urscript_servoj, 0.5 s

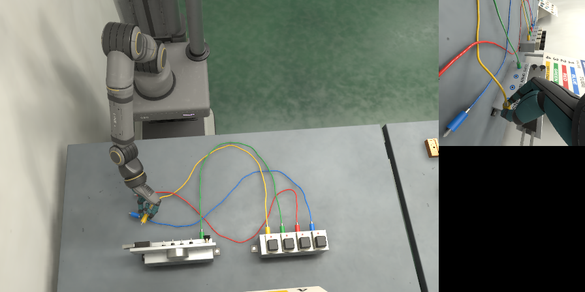R joints 13 20 1 123 -65 -28 -17, 543 -28 76, 62 -32 -72, 45 89 -1, 4, tips 13 27 104, 13 48 105, 6 37 52. Torso joints 541. Base. Camera 814 174 1282, -37 3 -93, 7 100 0
servoj([0.2258, 0.3406, 0.0239, 2.1514, -1.1330, -0.4931, -0.2909])
rq_move(244)
set_thumb([0.013, 0.027, 0.104])
set_index([0.013, 0.048, 0.105])
set_middle([0.006, 0.037, 0.052])
set_torso([0.541])
set_base([0.000, 0.000, 0.0000])

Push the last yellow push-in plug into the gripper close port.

servoj([0.2094, 0.5372, 0.0692, 1.9029, -1.6059, -0.6985, -0.1055])
rq_move(255)
set_thumb([0.015, 0.040, 0.099])
set_index([0.015, 0.034, 0.099])
set_middle([0.006, 0.037, 0.053])
